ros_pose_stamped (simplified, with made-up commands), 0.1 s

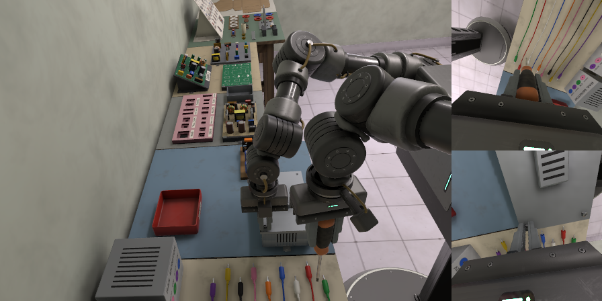R 517 36 84, 0 0 -100, -100 -1 0, 8. L 420 224 272, 0 0 -100, 98 18 0, 29. Camera 528 615 782, 9 -79 -61, -99 -4 -10
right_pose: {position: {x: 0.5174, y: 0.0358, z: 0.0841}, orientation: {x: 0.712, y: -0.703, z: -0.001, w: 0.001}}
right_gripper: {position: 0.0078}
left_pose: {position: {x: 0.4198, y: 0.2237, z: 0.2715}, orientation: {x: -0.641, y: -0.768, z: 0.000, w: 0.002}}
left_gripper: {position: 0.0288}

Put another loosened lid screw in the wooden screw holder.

right_pose: {position: {x: 0.5176, y: 0.0359, z: 0.0909}, orientation: {x: 0.711, y: -0.703, z: -0.002, w: 0.000}}
right_gripper: {position: 0.0000}
left_pose: {position: {x: 0.4195, y: 0.2235, z: 0.2719}, orientation: {x: -0.641, y: -0.768, z: 0.000, w: 0.002}}
left_gripper: {position: 0.0002}
